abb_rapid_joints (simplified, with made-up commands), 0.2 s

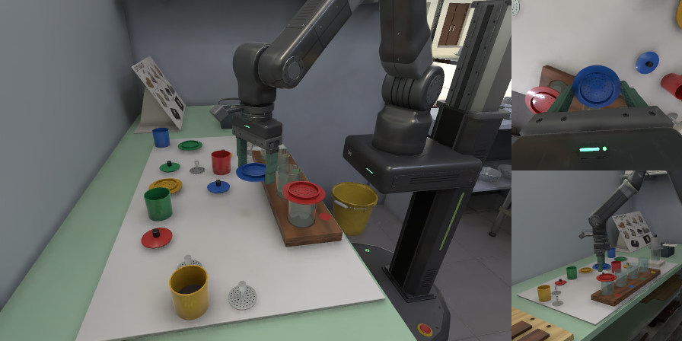R joints -27 41 90 0 49 -3, 526 164 120, 1 0 -100, 50 -87 0, 86. Torso joints 481. Base. Camera 620 716 409, -15 -87 -46, -99 16 1
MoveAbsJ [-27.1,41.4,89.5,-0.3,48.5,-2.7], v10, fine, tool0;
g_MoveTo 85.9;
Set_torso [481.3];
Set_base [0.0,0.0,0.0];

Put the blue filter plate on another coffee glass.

MoveAbsJ [-27.9,35.8,97.2,-0.3,46.8,-2.0], v300, fine, tool0;
g_MoveTo 76.1;
